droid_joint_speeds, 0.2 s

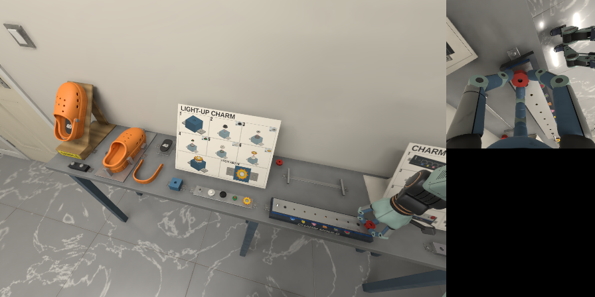R joints 26 32 111 7 30 -157, 399 -207 63, 0 0 -100, -58 82 0, 25, tips 0 -22 146, 18 10 146, -16 9 146. Torso joints 283. Base. Camera 47 230 730, 63 17 -76, 26 -97 0

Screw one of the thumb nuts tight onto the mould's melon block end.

[0.00, 0.02, -0.03, 0.00, 0.00, 1.97, 0.93, 0.000, 0.000, 0.000, 0.000, 0.000, 0.000, 0.000, 0.000, 0.000, 0.000, 0.000, 0.000, 0.00]
